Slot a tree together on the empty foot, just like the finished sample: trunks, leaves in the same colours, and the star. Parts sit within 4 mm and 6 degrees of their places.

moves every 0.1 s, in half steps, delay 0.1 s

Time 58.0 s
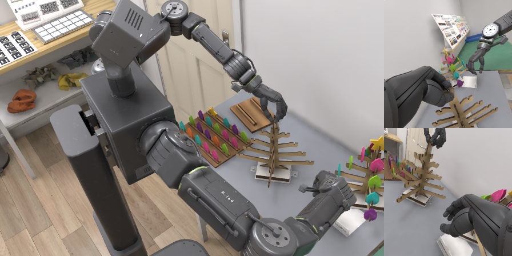C542 R566745438478595520538489592014t512528604i518555605m504555605r490561602l477563592e518681358 L541715488506590457404517523000t512466603i518454606m503453605r490439602l477437592e468658566

L497498501501494498500
L498500499500490500500
L497500501500488500500
L498500499500490500500
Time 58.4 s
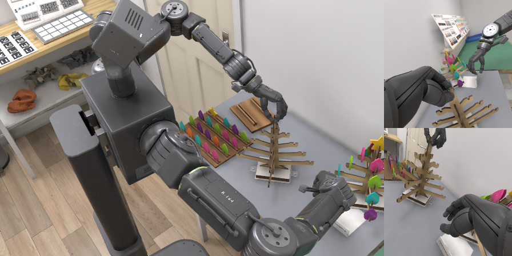C542 R566745438478595520538489592014t512528604i518555605m504555605r490561602l477563592e518681358 L542715488506591458404517522000t512466603i518454606m503453605r490439602l477437592e468659566

L498500504
L499502506498498499500
hold
hold
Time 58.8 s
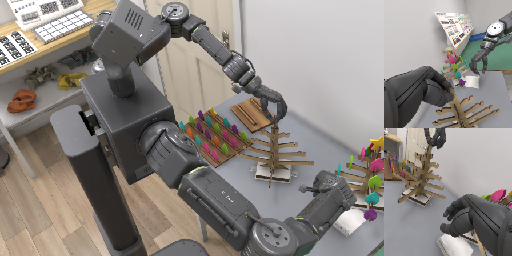C542 R566745438478595520538489592014t512528604i518555605m504555605r490561602l477563592e518681358 L542715488508590458403517518000t512466603i518454606m503453605r490439602l477437592e468661566

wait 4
L496500498
hold
hold
hold
L496506503499502502500
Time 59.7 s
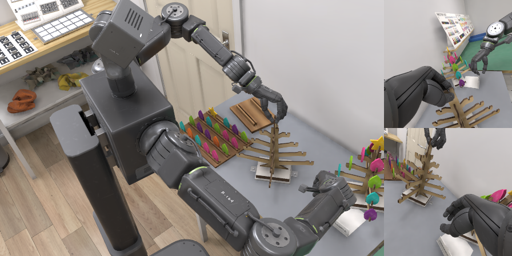C542 R566745438478595520538489592014t512528604i518555605m504555605r490561602l477563592e518681358 L542716488508590458403517518000t512466603i518454606m503453605r490439602l477437592e468662566

L497512505
L497516505
L496518503
hold
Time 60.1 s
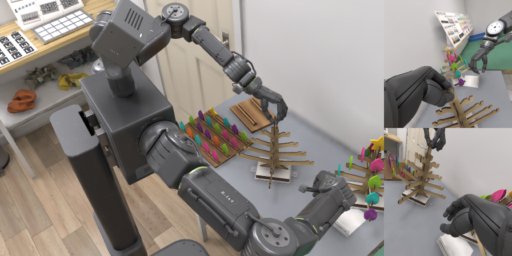C542 R566745438478595520538489592014t512528604i518555605m504555605r490561602l477563592e518681358 L542717489507590457403516518000t512466603i518454606m503453605r490439602l477437592e468662566

L497506501
hold
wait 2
Lt498513502i500494501m500493500
Lt498519502i499494500
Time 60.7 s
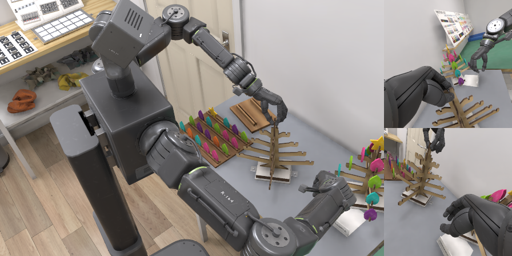C542 R566745438478595520538489592014t512528604i518555605m504555605r490561602l477563592e518681358 L542719489507590457403516518000t512466603i518454606m503453605r490439602l477437592e468663566

Lt498521501i499494500m501493499
L496498500498500499500t500505500i500494500m500494500
L496498500t501493500i501497500m500498501
Lt501489500
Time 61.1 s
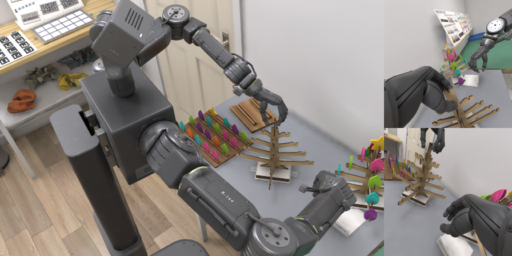C542 R566745438478595520538489592014t512528604i518555605m504555605r490561602l477563592e518681358 L542719489507590457403516518025t510484605i517447606m504446604r490439602l477437592e468664566

Lm500501500
hold
hold
L496482503t500499500
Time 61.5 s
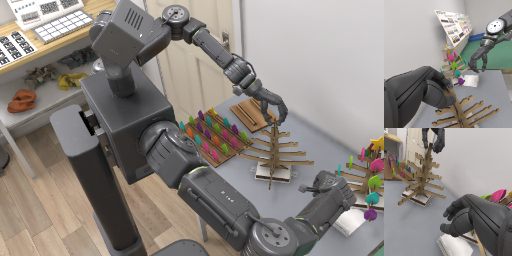C542 R566745438478595520538489592014t512528604i518555605m504555605r490561602l477563592e518681358 L542719489507590456403517518015t511473605i518446606m504445605r490439602l477437592e468664566

L493462505
L483442518500496500500e479450509
L472436535498492499500
L453460563496480500500
